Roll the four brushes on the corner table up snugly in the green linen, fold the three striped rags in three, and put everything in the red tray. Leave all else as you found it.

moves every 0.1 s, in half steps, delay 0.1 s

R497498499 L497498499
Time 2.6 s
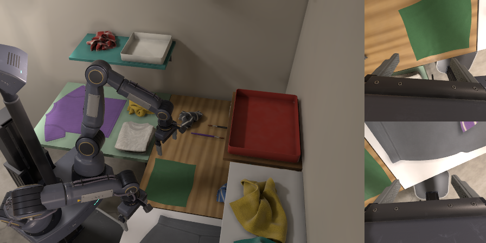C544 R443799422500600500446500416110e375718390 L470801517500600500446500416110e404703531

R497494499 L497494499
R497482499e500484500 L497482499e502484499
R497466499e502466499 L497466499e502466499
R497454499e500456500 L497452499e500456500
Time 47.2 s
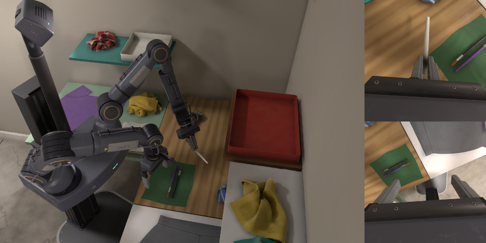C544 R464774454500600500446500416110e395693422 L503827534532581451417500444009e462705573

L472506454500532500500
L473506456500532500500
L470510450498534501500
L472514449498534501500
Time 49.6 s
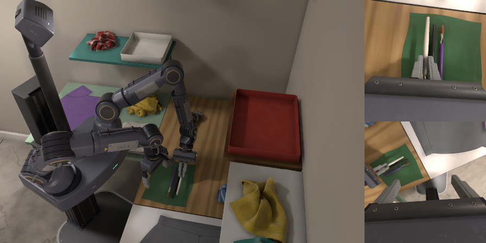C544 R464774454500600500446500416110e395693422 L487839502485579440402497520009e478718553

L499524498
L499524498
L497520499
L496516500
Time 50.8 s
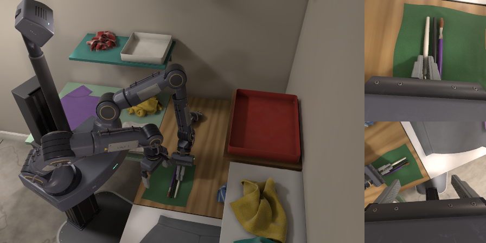C544 R464774454500600500446500416110e395693422 L484847502485579440402497520009e481725555

hold
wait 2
L499498498500500500506
L501498497
hold
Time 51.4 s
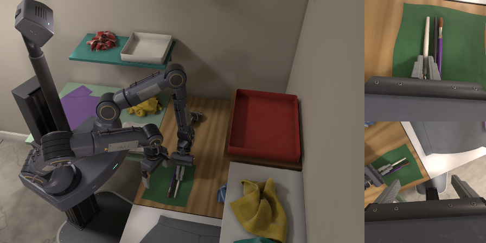C544 R464774454500600500446500416110e395693422 L484847502485579440402497520009e481725555

hold
hold
hold
hold
L500480504502500499500
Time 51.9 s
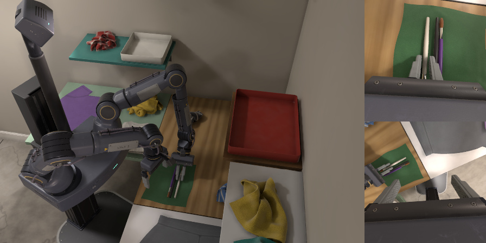C544 R464774454500600500446500416110e395693422 L484847502485579440402496520015e481725554

L502462511503500498500
L502456515506500499500
L501464518504498500500
L504474519504486500500
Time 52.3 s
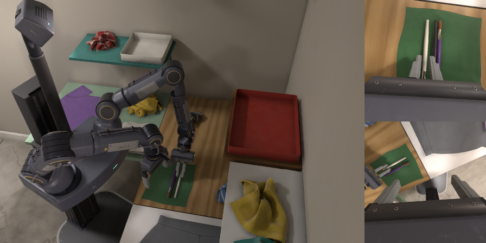C544 R464774454500600500446500416110e395693422 L485841504486580442402497520015e478718553

L507484519505474501503
L511490519507468500500e487486524
L516490518507464500504e486488527
L519492519507464500500e487488522
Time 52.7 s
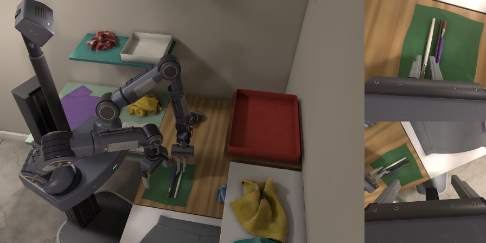C544 R464774454500600500446500416110e395693422 L487837508495583444400496504016e474713556

L523492519507466500500e489490516
L526494519507466500500e490492515
L529494520505466501500e490494515
L530494519505466501500e492496514
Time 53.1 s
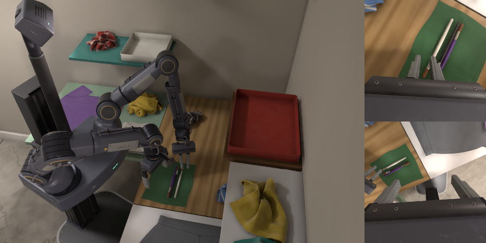C544 R464774454500600500446500416110e395693422 L492836512508585449403496477019e472711560

L534494517507464500503e493498516
L535494516507464500500e494502520
L534496517507466500504e494510536
L530498515507468500500e490532572
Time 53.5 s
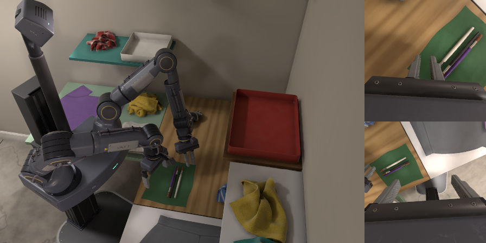C544 R464774454500600500446500416110e395693422 L499835516520588456412496453019e470710564

L529498513507470500500e487552594
L534494514506468499500e488550577
L536494513506466499500e497536542
L534496510503466501500e504522514
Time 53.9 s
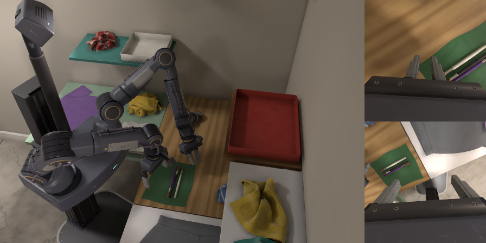C544 R464774454500600500446500416110e395693422 L506835520528590467426499433023e468718580

L533498508499466503503
L532500511498466501500
L534500510498466501504
L534500510498466501500
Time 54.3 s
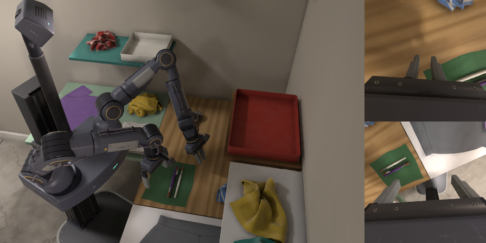C544 R464774454500600500446500416110e395693422 L514834522534591476445498417023e469722582

L535500507498466501500
L535502504498466501500
L536502506497466502500
L536502506497466502500
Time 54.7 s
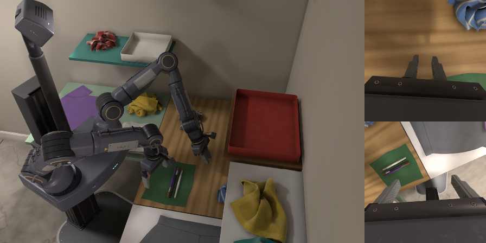C544 R464774454500600500446500416110e395693422 L522835524538591484468497405027e471726581

L538504505498468501503
L540504504498466501500
L541504506498466501504
L543504505498466501500
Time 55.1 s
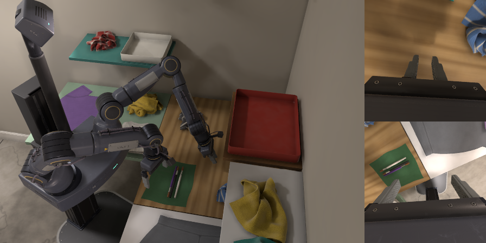C544 R464774454500600500446500416110e395693422 L531836525540591492492494400027e474730578

L540504504498468501500
L542502503497466502500e517528482
L543504505497466502500e518530480
L543504502498466501500e519530474
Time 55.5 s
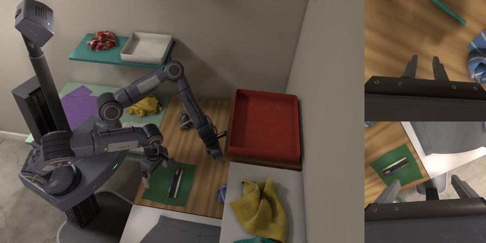C544 R464774454500600500446500416110e395693422 L540838526539592500518492402031e478734574

L545502501498466501503
L548502499497466499500
L552502501496466498500
L556504499495466496500
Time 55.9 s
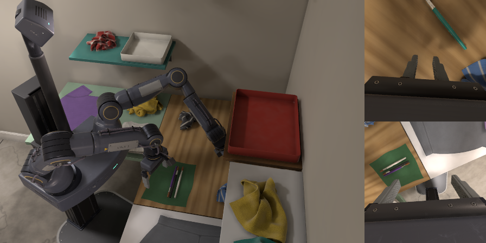C544 R464774454500600500446500416110e395693422 L550839527537592508542491410031e482741568

L560504499497466495500
L559504497497464495500
L559502497494464494500
L555502497494466494500
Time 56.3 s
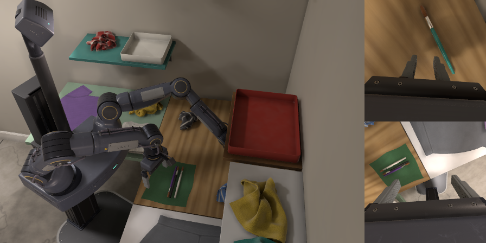C544 R464774454500600500446500416110e395693422 L563840526537592515563487424034e486748558

L547500497497466495500
L528500497498476497500
L511498498
hold
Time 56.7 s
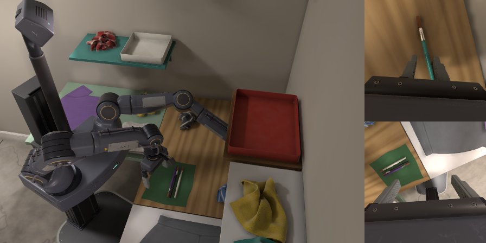C544 R464774454500600500446500416110e395693422 L573841526535591520579483441034e488757548

hold
hold
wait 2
L496496500
hold
